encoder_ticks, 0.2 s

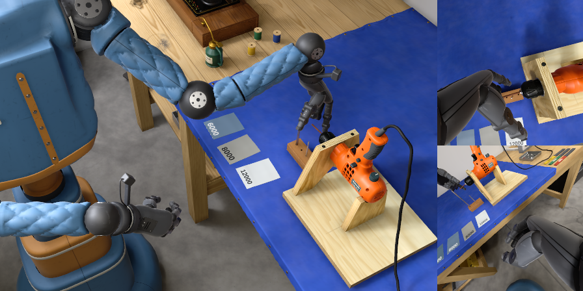R joints 66 -11 -86 55 -84 49 -143, 387 254 119, -70 40 -59, 69 60 -40, 20, tips 16 29 124, 25 65 124, 6 65 124, -14 66 121. L joints 56 25 74 74 -37 -103 26, 372 689 155, 37 -52 -77, 16 -78 61, 69, tips 17 12 122, 29 -105 124, 6 -44 75, -13 -40 66. Torso joints 505. Camera 1077 63 1188, -57 28 -77, 46 89 -2
2793,1922,1069,2671,1097,2603,427,20,16,29,124,25,65,124,6,65,124,-14,66,121,2689,2330,2889,2891,1627,870,2348,69,17,12,122,29,-105,124,6,-44,75,-13,-40,66,505

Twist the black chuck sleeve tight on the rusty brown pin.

2793,1922,1070,2671,1097,2602,427,20,16,28,124,26,65,124,6,65,124,-15,66,121,2679,2307,2880,2929,1633,892,2342,50,17,-6,124,28,-94,125,6,-43,75,-13,-39,67,505
